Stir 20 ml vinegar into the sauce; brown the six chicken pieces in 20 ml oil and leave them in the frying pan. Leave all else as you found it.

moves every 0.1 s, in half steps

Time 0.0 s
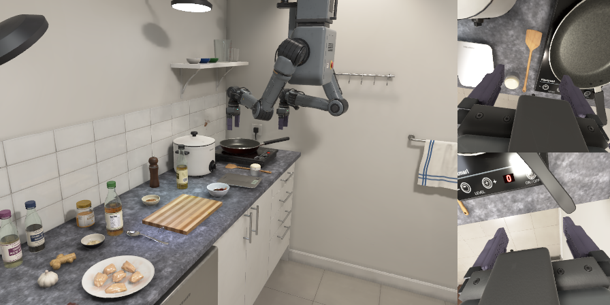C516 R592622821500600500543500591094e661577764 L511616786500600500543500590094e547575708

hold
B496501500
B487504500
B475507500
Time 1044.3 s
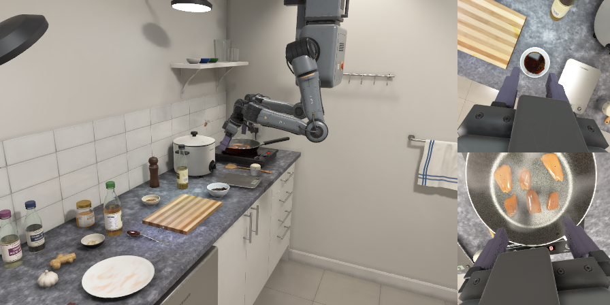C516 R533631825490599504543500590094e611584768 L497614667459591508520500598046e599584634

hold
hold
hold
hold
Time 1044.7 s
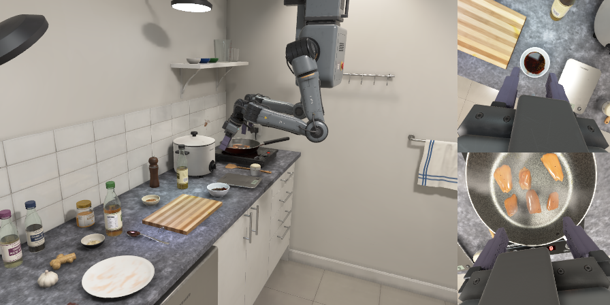C516 R533631825490599504543500590094e611584768 L497614667459591508520500598046e599584634

hold
hold
hold
hold
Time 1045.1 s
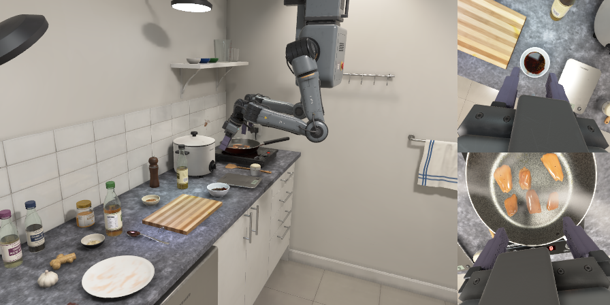C516 R533631825490599504543500590094e611584768 L497614667459591508520500598046e599584634

hold
hold
hold
hold
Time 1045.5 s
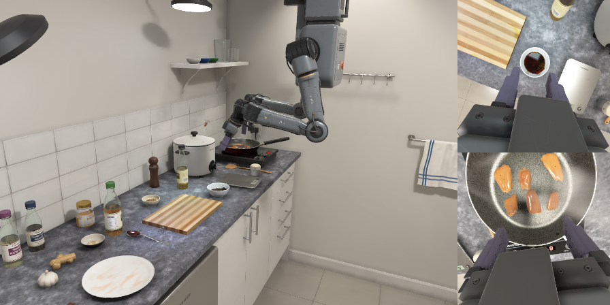C516 R533631825490599504543500590094e611584768 L497614667459591508520500598046e599584634

hold
hold
hold
hold
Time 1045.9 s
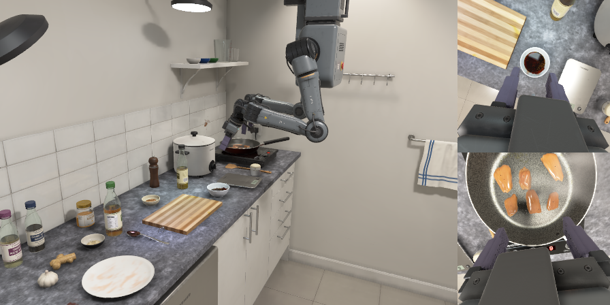C516 R533631825490599504543500590094e611584768 L497614667459591508520500598046e599584634

hold
hold
hold
hold
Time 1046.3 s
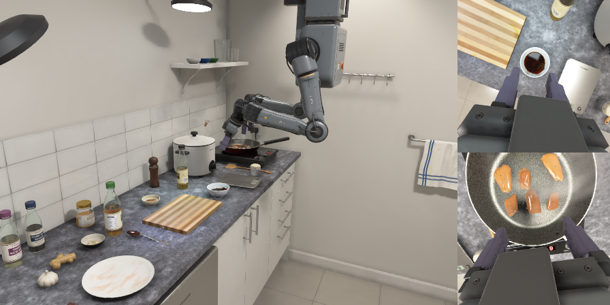C516 R533631825490599504543500590094e611584768 L497614667459591508520500598046e599584634

hold
hold
hold
hold
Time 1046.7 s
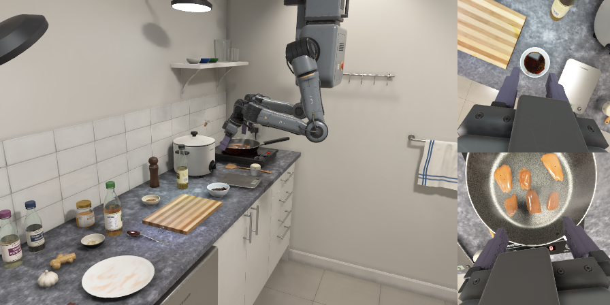C516 R533631825490599504543500590094e611584768 L497614667459591508520500598046e599584634

hold
hold
hold
hold
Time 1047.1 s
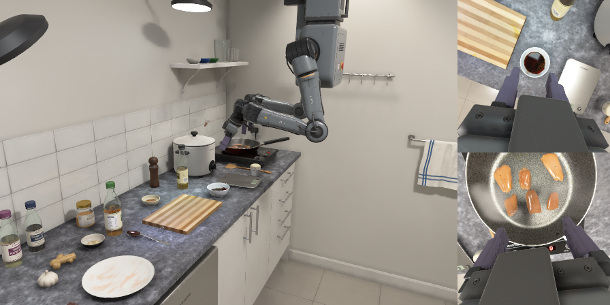C516 R533631825490599504543500590094e611584768 L497614667459591508520500598046e599584634

hold
hold
hold
hold
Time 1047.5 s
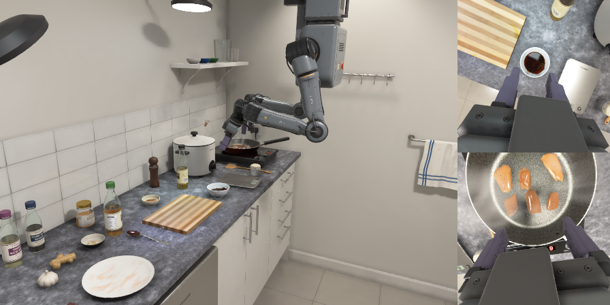C516 R533631825490599504543500590094e611584768 L497614667459591508520500598046e599584634

hold
hold
hold
hold
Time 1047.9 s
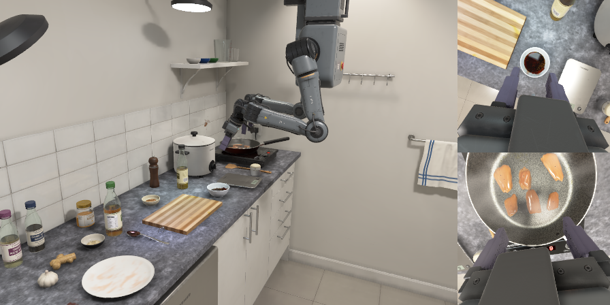C516 R533631825490599504543500590094e611584768 L497614667459591508520500598046e599584634

hold
hold
hold
hold
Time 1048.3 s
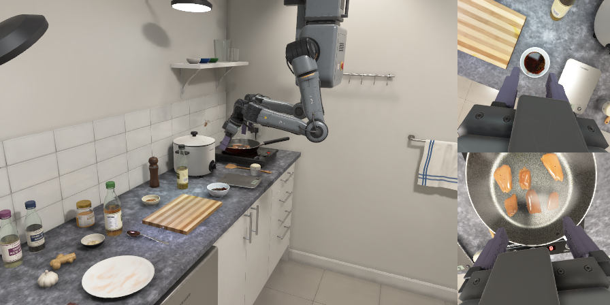C516 R533631825490599504543500590094e611584768 L497614667459591508520500598046e599584634

hold
hold
hold
hold
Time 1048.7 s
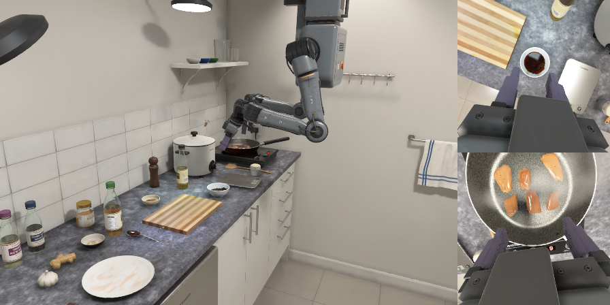C516 R533631825490599504543500590094e611584768 L497614667459591508520500598046e599584634

hold
hold
hold
hold
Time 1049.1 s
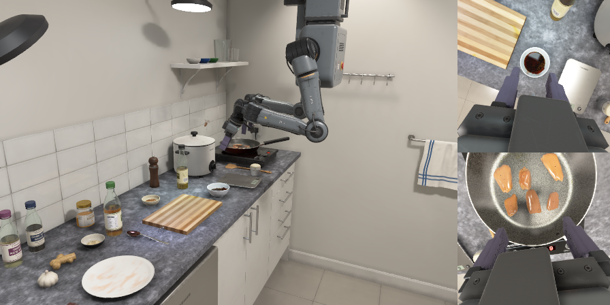C516 R533631825490599504543500590094e611584768 L497614667459591508520500598046e599584634

hold
hold
hold
hold
